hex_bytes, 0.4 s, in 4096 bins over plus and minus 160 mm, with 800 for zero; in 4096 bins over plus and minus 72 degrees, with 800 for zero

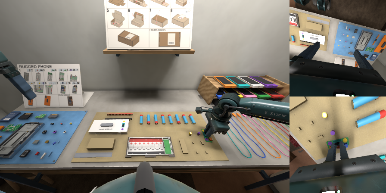R 330 458 284, 0 100 0, 15 0 99, 14. L -402 173 230, 0 100 0, -100 0 0, 110. Base. Head 0 38. Camera 495, 0 61 79, 100 0 0

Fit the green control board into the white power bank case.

800800805800800800B3C800800800800800800000800800800800800
